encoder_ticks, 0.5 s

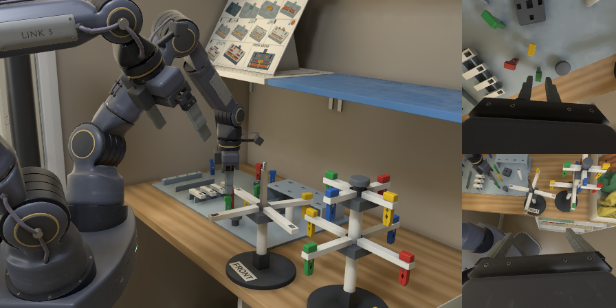R joints -26 -22 2 114 -5 66 -22, 308 -134 405, 38 41 -83, 73 -68 0, 110. L joints -20 38 -64 108 26 44 -46, 388 397 100, 0 0 -100, 11 -99 0, 26. Torso joints 584. Base. Camera 405 -973 597, -1 96 -28, 100 1 2
1752,1794,2067,3342,1991,2803,1797,110,1824,2478,1316,3274,2340,2544,1525,26,584,0,0,2048

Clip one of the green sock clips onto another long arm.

1752,1794,2067,3341,1991,2804,1798,110,1871,2513,1358,3279,2379,2503,1483,8,583,0,0,2048
